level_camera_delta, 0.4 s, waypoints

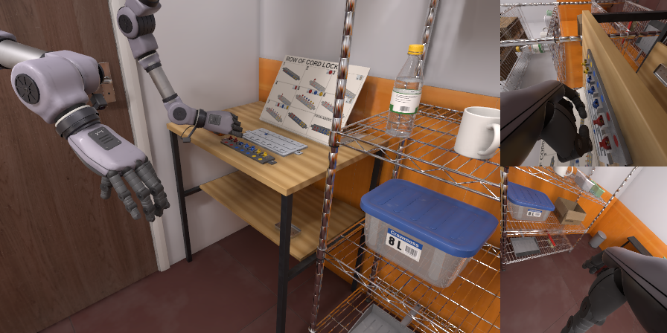R -208 303 473, 0 100 0, 94 0 -35, 96, tips 15 -12 123, 26 105 124, 5 106 125, -16 106 122, -40 102 103. L -53 428 1101, 54 53 66, -82 15 56, 3, tips 15 -33 108, 22 -59 109, 5 -44 74, -11 -40 66, -27 -38 59. Base. Camera 1273, 0 45 89, 100 1 0

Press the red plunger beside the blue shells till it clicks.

R500500500t500500500i500500500 L496479498467466503501t500499500i500500500m500500500r500500500l500500500 B500500500
